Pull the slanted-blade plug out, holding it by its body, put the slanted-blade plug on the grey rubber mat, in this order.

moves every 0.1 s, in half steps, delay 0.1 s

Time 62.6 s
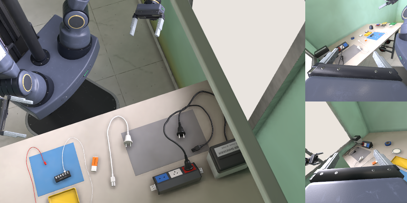C566 R386816378598515484479541411110e342761448 L485831475477522405413539531110e441766537

hold
B501500495
B504500483
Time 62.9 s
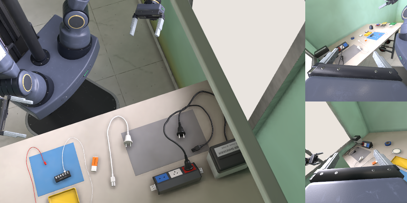C566 R385816378598515484479541411110e342761448 L485831474476522405413539531110e441766536

R499500498 L499500498 B507500467
B510500452
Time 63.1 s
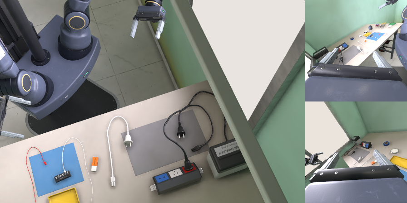C566 R383816377597515481476541412110e342761448 L486831470473522406414539534110e442766535

B512499441
R500500500 B513499433
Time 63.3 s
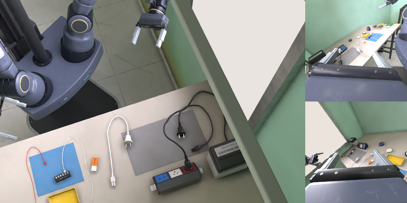C566 R377816375595515474469541414110e342761449 L487831460466522409417539540110e448766529

B514499432
B513499437
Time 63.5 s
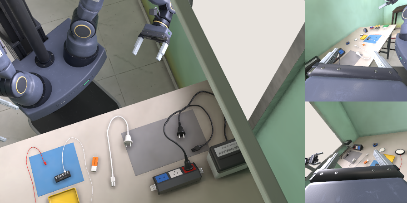C566 R369816373592515464461541418110e342761450 L487831446457522413422539549110e455766519

B511499444
L498498501 B509500455
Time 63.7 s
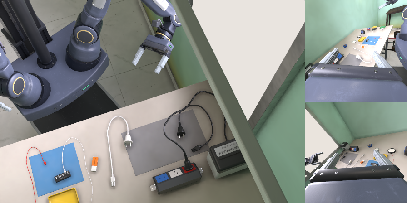C566 R362816372588515455453541422110e342761452 L486831434449522417427539556110e461766509

B506500472
B503500487
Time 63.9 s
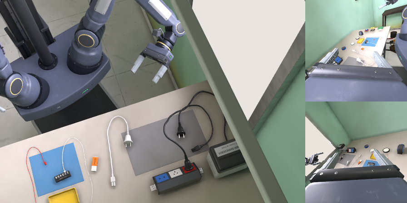C566 R357816371585515450449541425110e342761453 L485831426444522420430539560110e465766501

hold
hold
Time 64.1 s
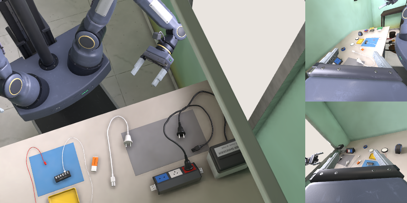C566 R356816371585515449448541425110e342761453 L484831424443522421431539561110e466766498

hold
hold
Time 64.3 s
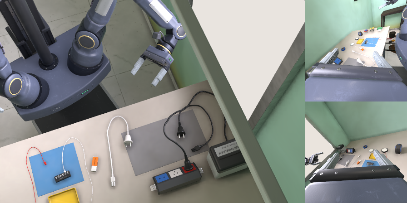C566 R356816372585515449448541425110e342761453 L484831424443522421431539561110e466766498

L508504484504494502495
L519512468508486504491
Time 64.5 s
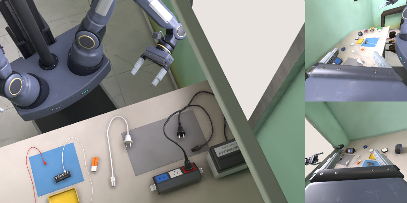C566 R356816372585515449448541425110e342761453 L485831424443522421430538561110e466766499

L528518454514480505500
L534522442516474505486
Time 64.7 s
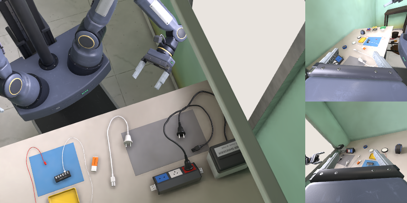C566 R356816372585515449448541425110e342761453 L487833420448524418426535558110e467767498

L538524434518470507500
L541528432518468507496
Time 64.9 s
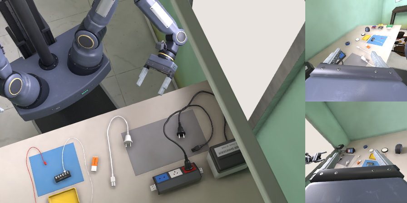C566 R356816372585515449448541425110e342761453 L491835413456529415420529552096e468767497

L544528432519468506500
L544528432520468507495
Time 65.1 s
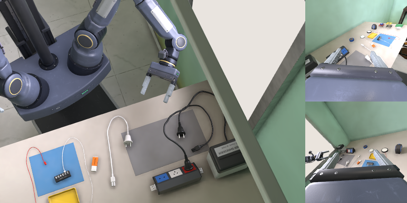C566 R356816372585515449448541425110e342761453 L496839406464533413414524544092e470768495

L544530432520466507500
L542530433520466507495
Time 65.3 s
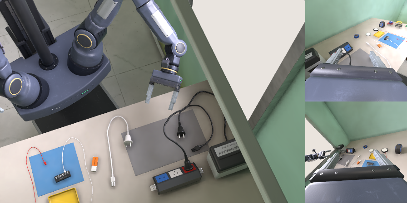C566 R356816372585515449448541425110e342761453 L501842398473539412408518536087e472769492

L542530433519468506500
L542532433519468506496
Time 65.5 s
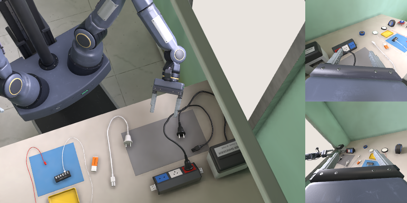C566 R356816372585515449448541425110e342761453 L506845391483545412404513525082e474770489

L542532436519468506500
L540532437520466507495
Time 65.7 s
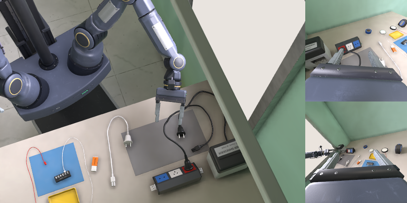C566 R356816371585515449448541425110e342761453 L510849384491551414402509515078e476771485

L540534437520466507500
L539536438520468507496
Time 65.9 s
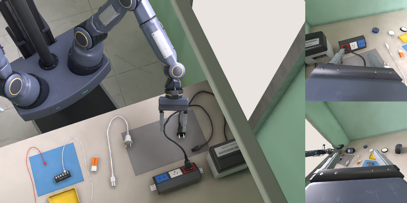C566 R356816371585515449448541425110e342761453 L515853377500557418400505504073e478773479

L539538438520468507500
L537540440519468506495
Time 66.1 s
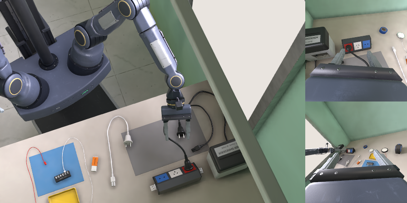C566 R356816371585515449448541425110e342761453 L519857370507563423400502492069e478774470

L535540444518468504500
L530540450516470505496
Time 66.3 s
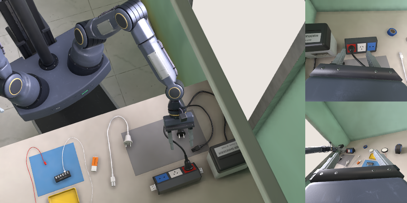C566 R356816371585515449448541425110e342761453 L523862364514569429402501481064e476776460

L523534460514476505500
L515526474511482502500
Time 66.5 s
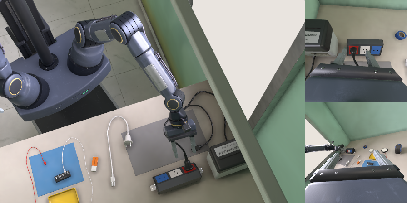C566 R356816371585516449448541425110e342761453 L526866359519573435404500471060e472779448

L508514487506490501500
L500504497503496500500
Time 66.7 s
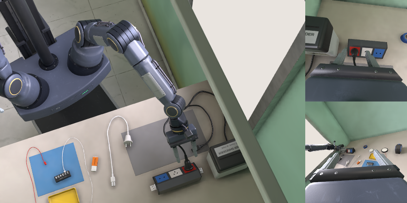C566 R356816371585515449448541425110e342761453 L527869356522576439406500466060e469782441

hold
L498498501
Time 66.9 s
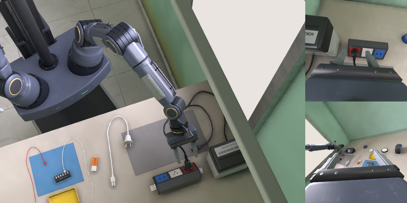C566 R356816371585515449448541425110e342761453 L528869356523576439406500465060e468783439

L501500502500500500486
L502514499508500504500
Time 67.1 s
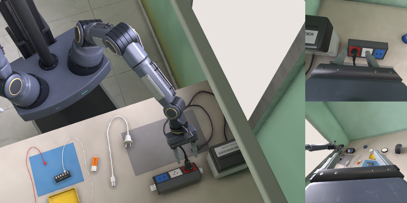C566 R356816371585515449448541425110e342761453 L528869356523576439406500465060e468783439

L503528498519500508500
L505536496526500508500
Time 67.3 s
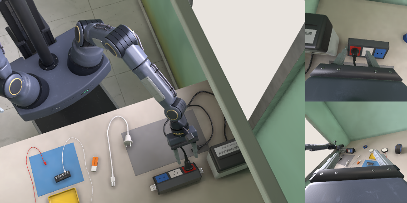C566 R356816371585515449448541425110e342761453 L528872355520581445406499465055e467786434

L505538496529500508500
L502540496528502511500
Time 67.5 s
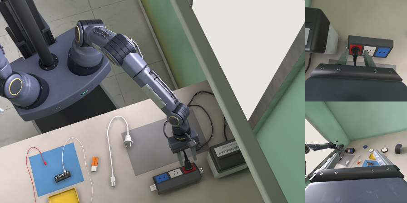C566 R356816371585515449448541425110e342761453 L529875355518585451406500465046e466788432

L503540498528500511500
L504540499526500508500
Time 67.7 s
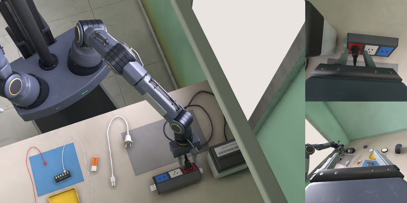C566 R356816371585515449448541425110e342761453 L529880354514591461406500466046e466794426

L502538496523500508500
L502530496514500505500
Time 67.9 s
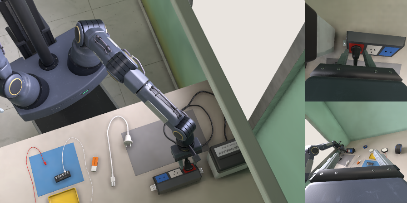C566 R356816371585515449448541425110e342761453 L530885354511595472406500465046e468805420

L500520497
L500508500
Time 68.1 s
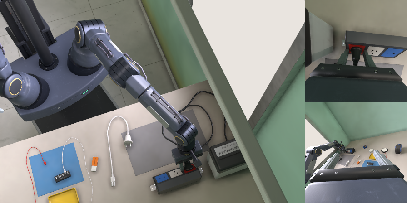C566 R356816371585515449448541425110e342761453 L530887353510596474406500465047e469807420

hold
L500506500500500500460
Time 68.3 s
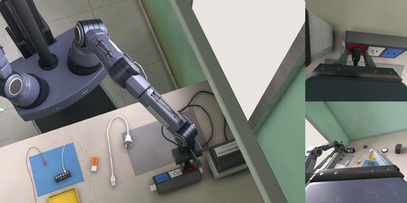C566 R356816371585515449448541425110e342761453 L530887353510596474406500465046e469808419

L500506500500500500460
L500506500499500498460
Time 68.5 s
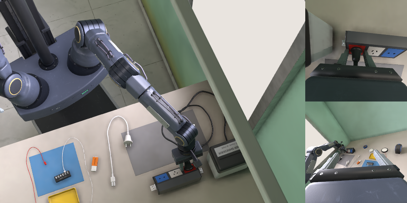C566 R356816371585515449448541425110e342761453 L530887353510596474406500466047e469808419

L501506502499500498460
L501506502499500498490
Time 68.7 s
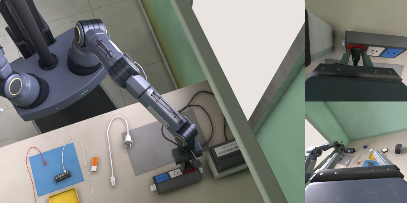C566 R356816371585515449448541425110e342761453 L530887353510596473406500466036e469808419

L500506500500500500490
L500506500500500500490
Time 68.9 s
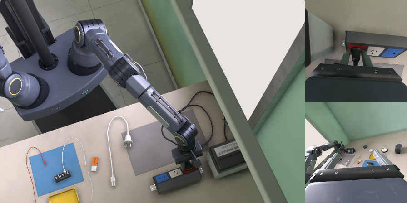C566 R356816371585515449448541425110e342761453 L530887353510596473406500466036e469808419

hold
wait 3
L500496503504498502500
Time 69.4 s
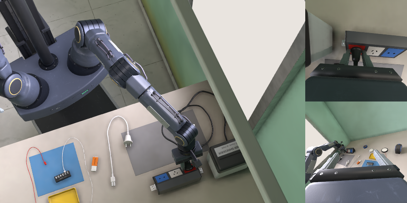C566 R356816371585515449448541425110e342761453 L530887353509596474406500466036e469808419

L499486506510498503500
L497480510511500502500
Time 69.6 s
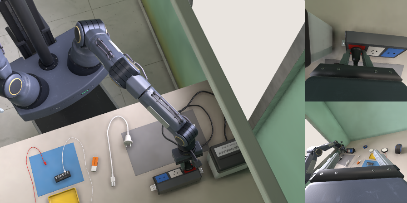C566 R356816371585516449448541425110e342761453 L530887353508597476406499466036e470810419

L495474514508500501500
L493468520503500500500
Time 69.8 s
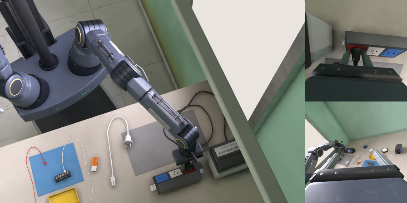C566 R356816371585516449448541425110e342761453 L530887353507598479406500466036e470810419

L489460528497500500500
L488452534490500497500
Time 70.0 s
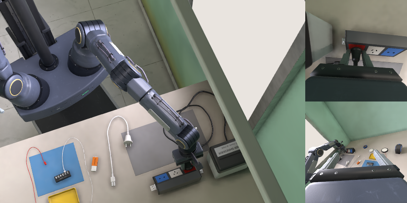C566 R356816371585516449448541425110e342761453 L529886354507598481406500465036e469809419

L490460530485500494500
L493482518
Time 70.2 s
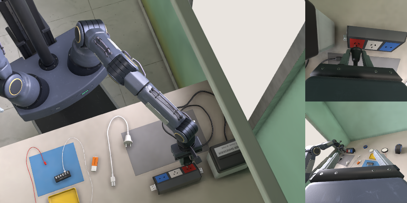C566 R355816372585515449448541425110e342761453 L528880358508597477406500465036e467801422

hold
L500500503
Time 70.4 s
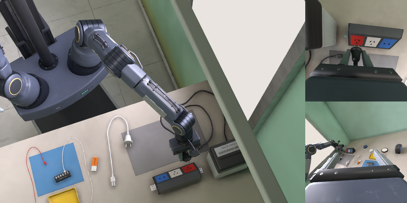C566 R356816372585515449448541425110e342761453 L527878360510596473406500465036e465796424

hold
hold
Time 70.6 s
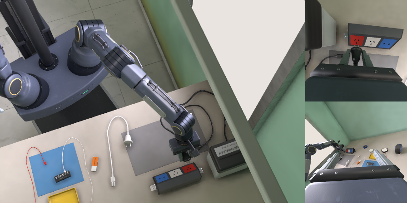C566 R356816371585515449448541425110e342761453 L527878360510596474406500465036e465796424

hold
L487500510488500497500
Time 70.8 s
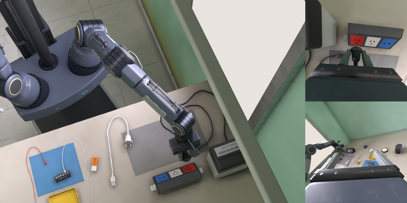C566 R356816371585515449448541425110e342761453 L527878361510596474406500465036e465796424

L473504520478500494500
L462504529473500490500
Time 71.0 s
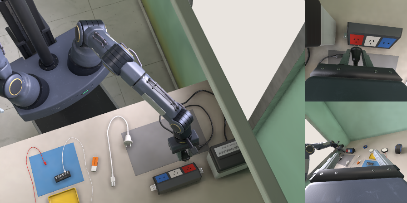C566 R356816371585515449448541425110e342761453 L525879362512594468406500465036e464794425

L457506532469500488500
L457512532466500488500
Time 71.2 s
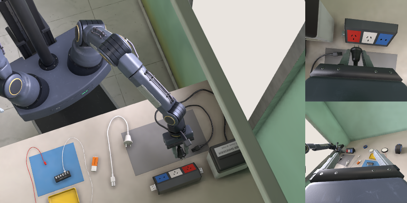C566 R356816371585515449448541425110e342761453 L521880365515590458406500466036e462787431

L461516532469500488500
L471516524476500491500
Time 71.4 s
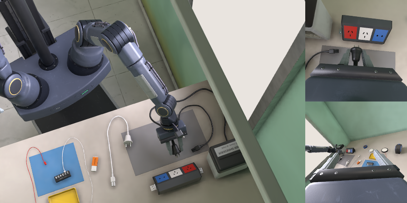C566 R356816371585515449448541425110e342761453 L516881368519583447406500465036e465780439

L477516520482500493500
L484516515486500495500
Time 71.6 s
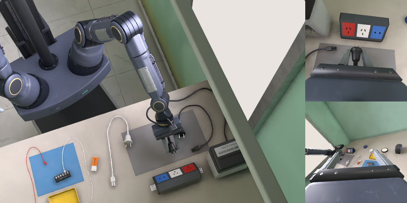C566 R356816371585515449448541425110e342761453 L514883370522578441406500465036e472779449

L482514513486502495500
L482520513482502493500
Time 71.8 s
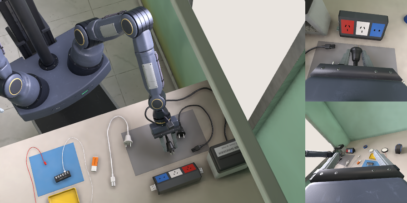C566 R356816371585515449448541425110e342761453 L512885372524575438406501465036e481782456

L481530512477502492500
L486526508475500494500
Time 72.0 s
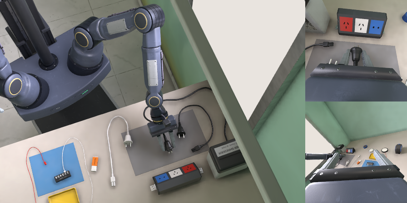C566 R356816371585515449448541425110e342761453 L510888373526570433406501466036e491788465

L489520506
L491514502
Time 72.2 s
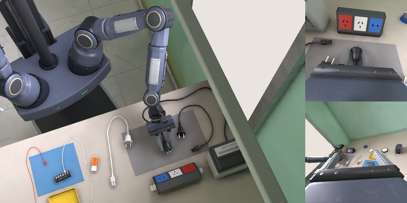C566 R356816372585516449448541425110e342761453 L509892374527563427406500465036e503802474

hold
L498502501
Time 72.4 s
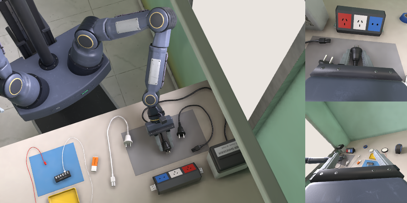C566 R356816371585515449448541425110e342761453 L508893374527563427406500465036e503803474

hold
hold
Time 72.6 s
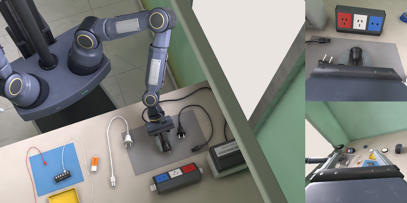C566 R356816371585515449448541425110e342761453 L508893374527563427406500466036e504803474

L498498501500500500524
hold
hold
